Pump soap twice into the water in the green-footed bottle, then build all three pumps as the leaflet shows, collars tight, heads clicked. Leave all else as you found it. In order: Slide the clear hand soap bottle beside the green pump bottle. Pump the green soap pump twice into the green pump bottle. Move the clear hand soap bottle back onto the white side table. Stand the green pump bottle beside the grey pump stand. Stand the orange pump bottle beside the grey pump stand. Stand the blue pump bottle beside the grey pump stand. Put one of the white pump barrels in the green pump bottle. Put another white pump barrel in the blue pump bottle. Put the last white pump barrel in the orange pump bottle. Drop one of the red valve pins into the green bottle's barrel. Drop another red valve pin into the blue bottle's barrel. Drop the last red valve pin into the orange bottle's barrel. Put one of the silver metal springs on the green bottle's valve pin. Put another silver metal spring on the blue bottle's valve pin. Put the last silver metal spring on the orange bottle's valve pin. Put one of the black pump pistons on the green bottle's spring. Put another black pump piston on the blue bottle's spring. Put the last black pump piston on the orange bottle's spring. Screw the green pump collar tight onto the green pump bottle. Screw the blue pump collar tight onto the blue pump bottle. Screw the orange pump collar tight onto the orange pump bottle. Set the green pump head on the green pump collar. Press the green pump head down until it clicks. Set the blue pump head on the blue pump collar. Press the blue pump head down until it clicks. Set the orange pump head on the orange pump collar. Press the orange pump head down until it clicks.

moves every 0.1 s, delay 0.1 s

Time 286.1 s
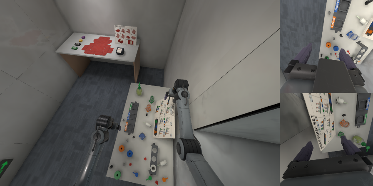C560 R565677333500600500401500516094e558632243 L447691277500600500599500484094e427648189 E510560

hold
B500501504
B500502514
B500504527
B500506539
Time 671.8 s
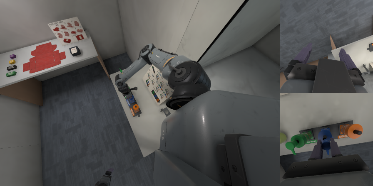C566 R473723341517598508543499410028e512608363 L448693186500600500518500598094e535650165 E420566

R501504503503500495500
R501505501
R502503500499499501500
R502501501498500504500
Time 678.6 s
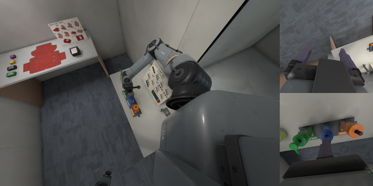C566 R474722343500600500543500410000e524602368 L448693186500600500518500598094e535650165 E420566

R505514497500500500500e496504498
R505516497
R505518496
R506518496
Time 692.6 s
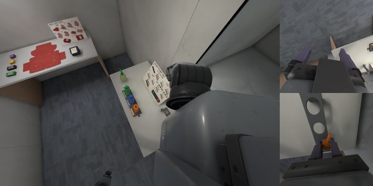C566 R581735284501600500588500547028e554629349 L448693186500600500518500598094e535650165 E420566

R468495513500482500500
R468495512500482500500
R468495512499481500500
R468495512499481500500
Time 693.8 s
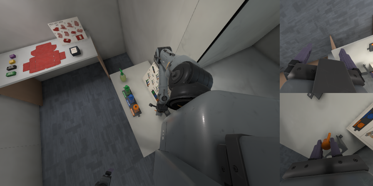C566 R538728301500600500520500598028e534610366 L448693186500600500518500598094e535650165 E420566

R468495512500481500500
R468495513500481500500
R468495513500481500500e484491502
R469496512500482499500
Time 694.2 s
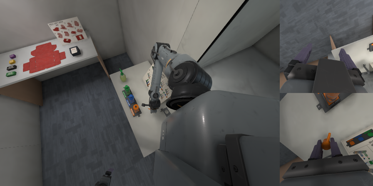C566 R524726306500600500491500600028e529605368 L448693186500600500518500598094e535650165 E420566

R468496512500482500500
R468495512500481500500
R469494513501481500500
R468495512501481500500
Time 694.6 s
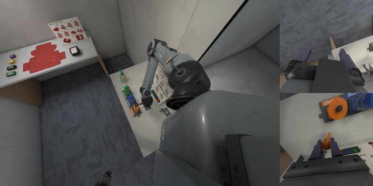C566 R508723313500600500459500591028e521600369 L448693186500600500518500598094e535650165 E420566

R468495512500481500500
R468495512500482500500
R469495512500482500500
R473493509500484500500
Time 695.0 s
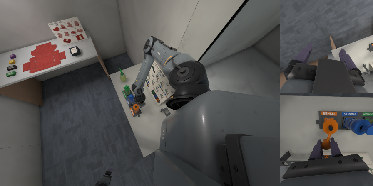C566 R494721318500600500435500576028e516598369 L448693186500600500518500598094e535650165 E420566

R479493508500488500500
R489497504500494500500
R497501501
R501503500
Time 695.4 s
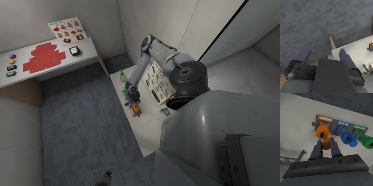C566 R487719321500600500424500565028e514596369 L448693186500600500518500598094e535650165 E420566

R501503500
hold
hold
hold
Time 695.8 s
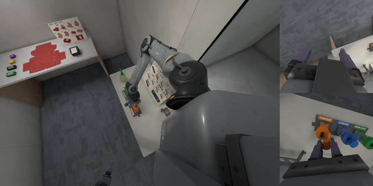C566 R487720321500600500424500565028e514597368 L448693186500600500518500598094e535650165 E420566

hold
hold
hold
hold
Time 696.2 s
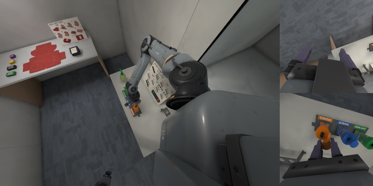C566 R487720321500600500424500565028e514597368 L448693186500600500518500598094e535650165 E420566

R501502497496499503500
R501505494492499506500
R502506493490500509500
R502506492489500510500
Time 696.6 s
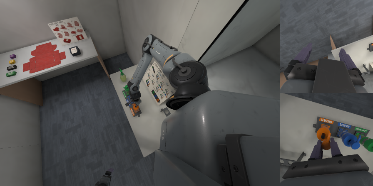C566 R487721319496600495424500565028e517597369 L448693186500600500518500598094e535650165 E420566

R502504493490500509500
R501503495492500507500
R500504497
R500505499
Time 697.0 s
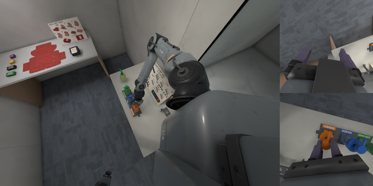C566 R488723316483596480424500565028e524596371 L448693186500600500518500598094e535650165 E420566

R499503499501500499500
R498501498503500498500e489501497
R498501498507500494500e480504494
R499502499512500489500
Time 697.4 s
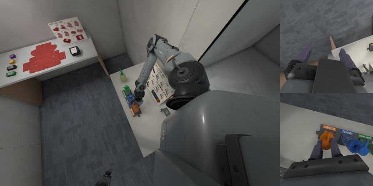C566 R487724316484597481424499565028e522597370 L448693186500600500518500598094e535650165 E420566

R500501499514500488500
R500501500513500489500
R500503501
R500504501502500499500
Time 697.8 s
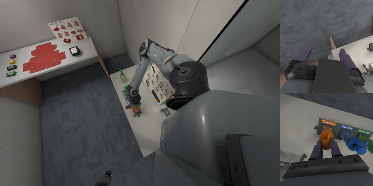C566 R487725315499600499424500565028e510601365 L448693186500600500518500598094e535650165 E420566

R502504501
hold
hold
hold
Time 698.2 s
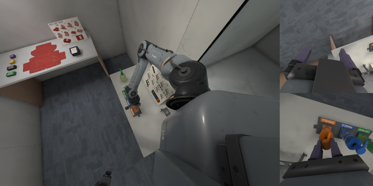C566 R487725316500600501424499565028e509602365 L448693186500600500518500598094e535650165 E420566

hold
R501505500499500500500
R502507500
R502508500
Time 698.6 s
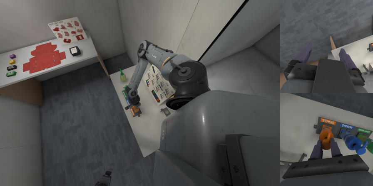C566 R487725315500600501424500565028e509602365 L448693186500600500518500598094e535650165 E420566

R502508500
hold
hold
hold
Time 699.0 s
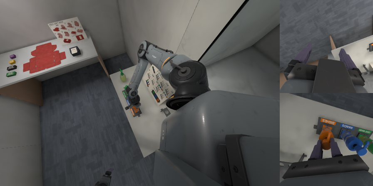C566 R487726315500600500424500565028e509602364 L448693186500600500518500598094e535650165 E420566

R502504500
R501501500500500500516
hold
R501501500
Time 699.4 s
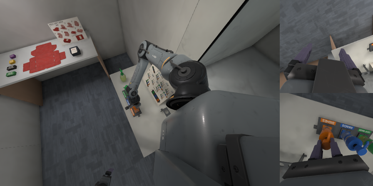C566 R487726316500600500424500565028e509602365 L448693186500600500518500598094e535650165 E420566

hold
hold
hold
hold
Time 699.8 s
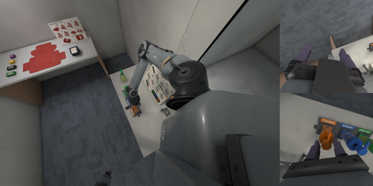C566 R487726316500600500424500565044e509602365 L448693186500600500518500598094e535650165 E420566

hold
hold
hold
R500491500
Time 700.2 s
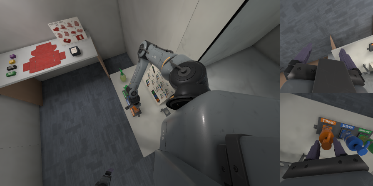C566 R487726316500600500424500565044e509602365 L448693186500600500518500598094e535650165 E420566

R500484500
R500484502
R500488501
R500493500
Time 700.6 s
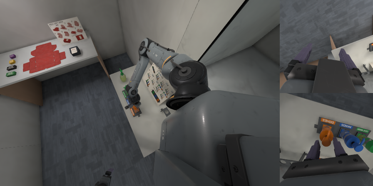C566 R487721316500600500424500565044e511599366 L448693186500600500518500598094e535650165 E420566

hold
hold
R500500500500500500492
hold
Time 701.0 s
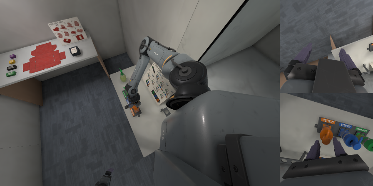C566 R487719316500600500424500565044e511598367 L448693186500600500518500598094e535650165 E420566

R500500500500500500492
hold
R500500499500500500492
hold
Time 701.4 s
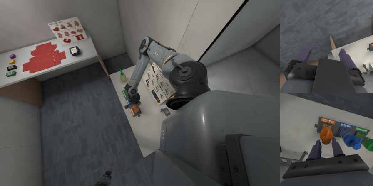C566 R487719316500600500424500565036e511598367 L448693186500600500518500598094e535650165 E420566

R500500500500500500492
hold
R500500500500500500492
hold
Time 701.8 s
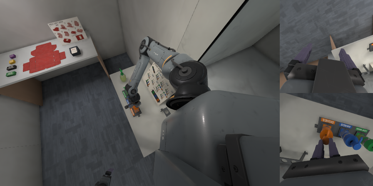C566 R487719316500600500424500565013e511598367 L448693186500600500518500598094e535650165 E420566

R500500500500500500495
hold
R500500500500500500497
hold
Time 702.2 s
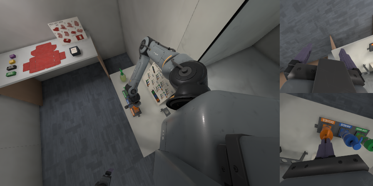C566 R487719316500600500424500565000e511598367 L448693186500600500518500598094e535650165 E420566

R500501500
R500504500
R501507500
R501507500
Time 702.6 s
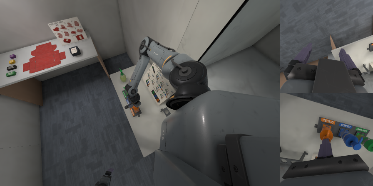C566 R487720316500600500424500565000e511599366 L448693186500600500518500598094e535650165 E420566

R501507500
R502510500
R503513500
R504515500500500499500
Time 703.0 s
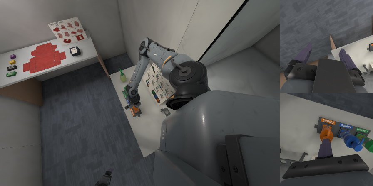C566 R487721316499600500424499565000e511600366 L448693186500600500518500598094e535650165 E420566

R503513499
R504515500
R505517499
hold
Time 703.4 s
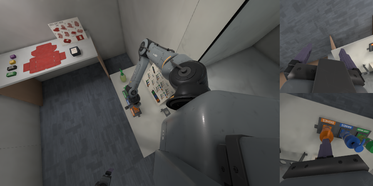C566 R487722315500600500424500564000e511600366 L448693186500600500518500598094e535650165 E420566

hold
hold
R504513500
R503509500
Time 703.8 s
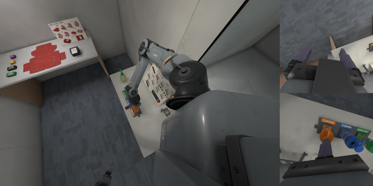C566 R487722315499600500424500564000e511600366 L448693186500600500518500598094e535650165 E420566

R502505501
R501502501
R501501500
hold
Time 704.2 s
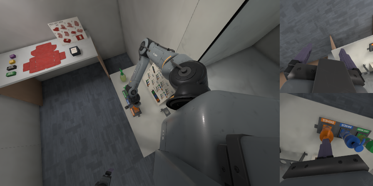C566 R487722316500600500424500565000e511600366 L448693186500600500518500598094e535650165 E420566

hold
hold
hold
hold
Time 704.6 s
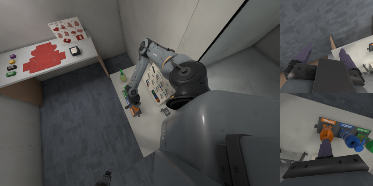C566 R487722316500600500424500565000e511600366 L448693186500600500518500598094e535650165 E420566

hold
hold
hold
hold
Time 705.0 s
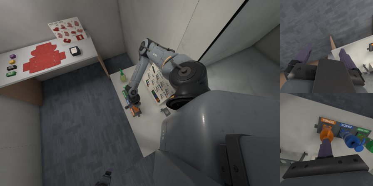C566 R487722316500600500424500565000e511600366 L448693186500600500518500598094e535650165 E420566

hold
hold
hold
hold
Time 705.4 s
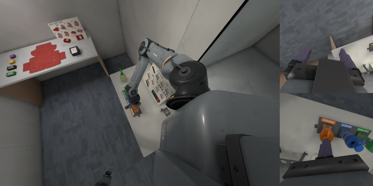C566 R487722316500600500424500565000e511600366 L448693186500600500518500598094e535650165 E420566

hold
hold
hold
hold
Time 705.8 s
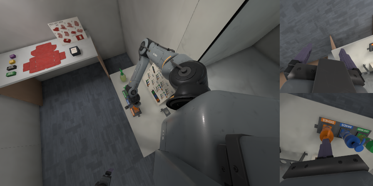C566 R487722316500600500424500565000e511600366 L448693186500600500518500598094e535650165 E420566

hold
hold
hold
hold
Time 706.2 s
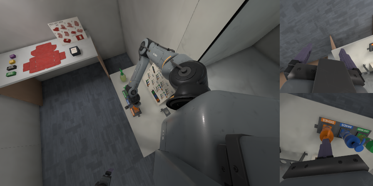C566 R487722316500600500424500565000e511600366 L448693186500600500518500598094e535650165 E420566

hold
hold
hold
hold
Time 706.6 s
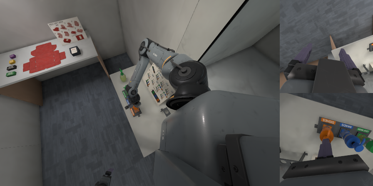C566 R487722316500600500424500565000e511600366 L448693186500600500518500598094e535650165 E420566

hold
hold
hold
hold
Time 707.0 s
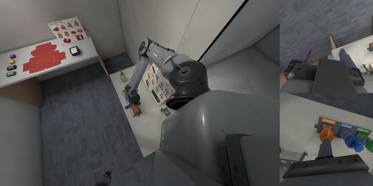C566 R487722316500600500424500565000e511600366 L448693186500600500518500598094e535650165 E420566

hold
hold
hold
hold
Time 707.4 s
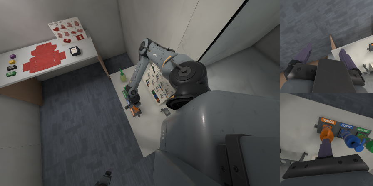C566 R487722316500600500424500565000e511600366 L448693186500600500518500598094e535650165 E420566

hold
hold
hold
hold
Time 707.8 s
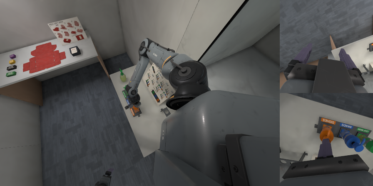C566 R487722316500600500424500565000e511600366 L448693186500600500518500598094e535650165 E420566

hold
hold
hold
hold
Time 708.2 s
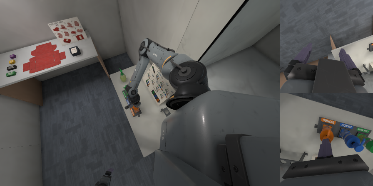C566 R487722316500600500424500565000e511600366 L448693186500600500518500598094e535650165 E420566

R500490500
R501478500500500500540
R505470498500500500540
R512467495500500500540
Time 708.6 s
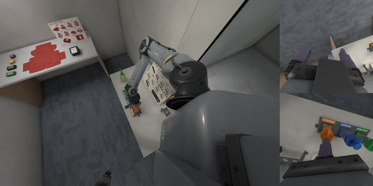C566 R487717316500600500424500565000e512597368 L448693186500600500518500598094e535650165 E420566

R518468492500500500540
R521471490500500500540
R519477491500500500540
R514484494500500500540
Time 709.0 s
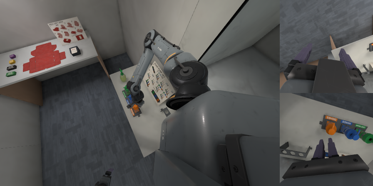C566 R495703312500600500424500565023e518591371 L448693186500600500518500598094e535650165 E420566

R507491496500500500540
R502497499500500499540
R500500500500500499527
hold
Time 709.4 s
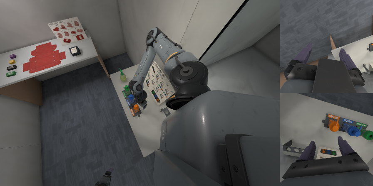C566 R499698310500600500424500565081e520590372 L448693186500600500518500598094e535650165 E420566

R500501500
hold
hold
hold
